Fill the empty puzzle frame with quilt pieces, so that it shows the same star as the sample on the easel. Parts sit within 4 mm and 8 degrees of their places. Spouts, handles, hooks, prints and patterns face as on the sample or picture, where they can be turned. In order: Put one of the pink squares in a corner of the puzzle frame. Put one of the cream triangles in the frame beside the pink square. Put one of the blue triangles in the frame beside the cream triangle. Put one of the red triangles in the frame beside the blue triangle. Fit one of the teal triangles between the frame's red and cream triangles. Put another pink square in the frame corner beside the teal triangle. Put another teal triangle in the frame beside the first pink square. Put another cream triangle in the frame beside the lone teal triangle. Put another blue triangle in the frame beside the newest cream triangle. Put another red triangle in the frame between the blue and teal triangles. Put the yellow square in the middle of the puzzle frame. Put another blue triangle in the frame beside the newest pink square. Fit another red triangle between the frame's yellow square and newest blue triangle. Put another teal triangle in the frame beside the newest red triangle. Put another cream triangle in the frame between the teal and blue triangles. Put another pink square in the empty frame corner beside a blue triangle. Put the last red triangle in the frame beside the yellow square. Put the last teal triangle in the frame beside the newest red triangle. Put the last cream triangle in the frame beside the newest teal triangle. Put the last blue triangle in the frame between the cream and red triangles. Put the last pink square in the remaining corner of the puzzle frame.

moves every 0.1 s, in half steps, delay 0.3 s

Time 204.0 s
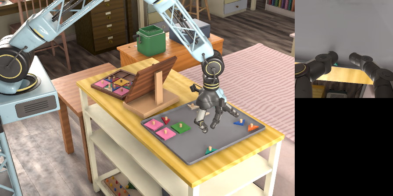C530 R551724569500600501579500562021t500477675i530626656m500520678r470626656e478567573

R501518479
R503512491
hold
hold
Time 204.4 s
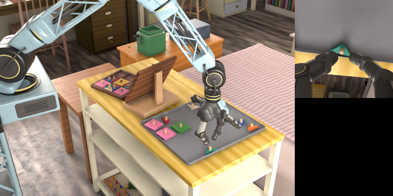C530 R551728557500600501579500562021t500477675i530626656m500520678r470626656e480570564

hold
R501512501
R501522501
R503530500
R504530501
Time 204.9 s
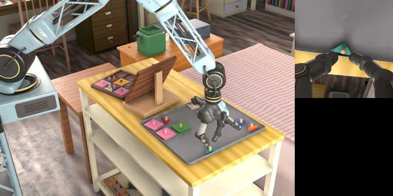C530 R551728556500600500579500562021t500477675i530626656m500520678r470626656e480570564

R503524500
R501518501
R501510501
R501506501
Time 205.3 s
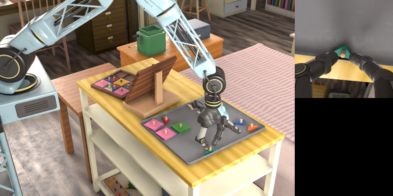C530 R551734556500600500579500562021t500477675i530626656m500520678r470626656e482573563

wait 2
Rt500507500m500492500
hold
Rm500491499
hold
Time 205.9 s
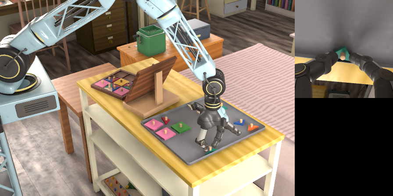C530 R551735556500600500579500562021t500477675i530626656m500520678r470626656e483575563

Rm500495499
Rt500503501m500493499
Rt500504500m500491498
Rt500506500m500489497
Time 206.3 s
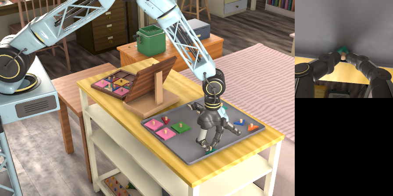C530 R551735556500600500579500562008t500482676i530626656m500513679r470626656e483575563

Rt500507499m500489496
Rt500508498m500488495
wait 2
R501502501
R501496501
R503480500
R503462503
R503452514
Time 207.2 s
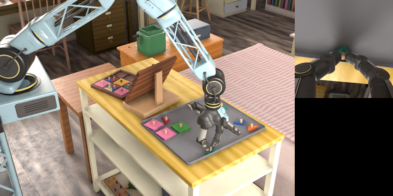C530 R551735556500600500579500562006t500483677i530626656m500512679r470626656e483574563

R506450531
R510454559
R513458585
R513468602
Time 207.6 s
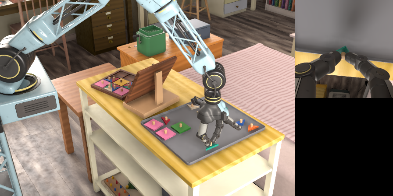C530 R551727557500600500579500562006t500483677i530626656m500512679r470626656e480570564

R515478611e481482568
R515488614e484490568
R513494616
R513496616
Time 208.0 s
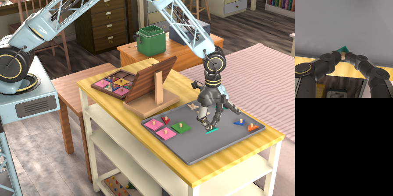C530 R553718573500600500579500562006t500483677i530626656m500512679r470626656e476565573

R513500616
R513504619
R511508619500498500500
R509508617501494499500
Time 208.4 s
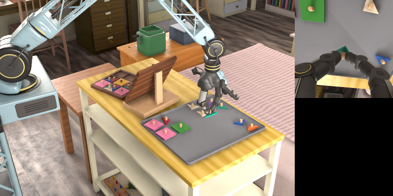C530 R555715596500600500579500562006t500483677i530626656m500512679r470626656e475566588

R505508616501490499500
R502510616500482500500
R498510617500474500500
R491512616500466500500
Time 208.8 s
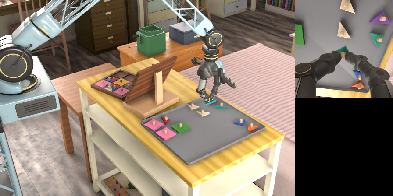C530 R557716621500600500578500563006t500483677i530626656m500512679r470626656e475571601

R484512615501462499500
R472510612500456500500
R462508608500454500500
R449506604501452499500
